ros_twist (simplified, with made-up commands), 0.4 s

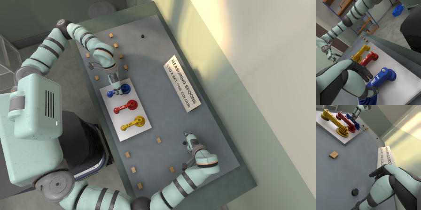R 693 -283 65, 0 0 -100, 26 97 0, 59, tips 13 -10 103, 13 87 105, 5 37 62. L 489 98 62, 1 -2 -100, -4 100 -2, 23, tips 12 -22 105, 18 -57 106, 3 -58 105. Base. Camera 478 -265 898, 19 24 -95, 90 -42 8

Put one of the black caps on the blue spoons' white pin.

right_twist: {linear: {x: 0.000, y: 0.000, z: 0.000}, angular: {x: 0.00, y: 0.00, z: 0.00}}
right_gripper: {position: 0.060}
right_thumb: {thumb_x: 0.000, thumb_y: 0.000, thumb_z: 0.000}
right_index: {index_x: 0.000, index_y: 0.000, index_z: 0.000}
right_middle: {middle_x: 0.000, middle_y: 0.000, middle_z: 0.000}
left_twist: {linear: {x: 0.000, y: 0.000, z: 0.013}, angular: {x: 0.00, y: 0.00, z: 0.00}}
left_gripper: {position: 0.026}
left_thumb: {thumb_x: 0.000, thumb_y: 0.000, thumb_z: 0.000}
left_index: {index_x: 0.000, index_y: 0.000, index_z: 0.000}
left_middle: {middle_x: 0.000, middle_y: 0.000, middle_z: 0.000}
cmd_vel: {linear: {x: 0.000, y: 0.000}, angular: {z: 0.000}}
